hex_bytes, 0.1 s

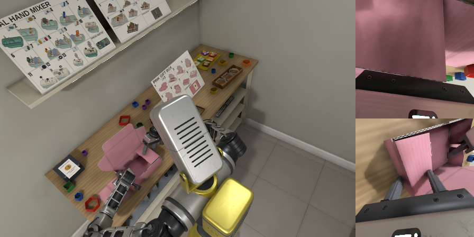R -278 1065 714, -41 85 -32, -57 -52 -64, 60. L -434 1111 571, -47 78 41, -66 0 -75, 2. Base. Camera 1133, -7 74 67, 100 10 0

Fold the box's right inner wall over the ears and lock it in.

7FB7FF81C8BC7887DF750800800800800800800FF8800800800
